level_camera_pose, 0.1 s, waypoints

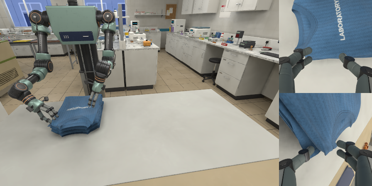R -517 513 626, 67 72 -17, 70 -69 -17, 49, tips 0 -34 145, 12 32 146, -12 33 147. L -292 456 722, -37 93 -6, 0 7 100, 60, tips 0 39 146, 12 -38 147, -12 -38 147. Base. Camera 1412, -1 48 88, 100 1 0
R371628406567572483570431483049t500500500i500500500m500500500 L427614431463593494500507600060t500500500i500500500m500500500 B500500500

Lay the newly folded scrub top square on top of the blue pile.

R372628407567572483570431482049t500499500 L427614431463593493501508600060
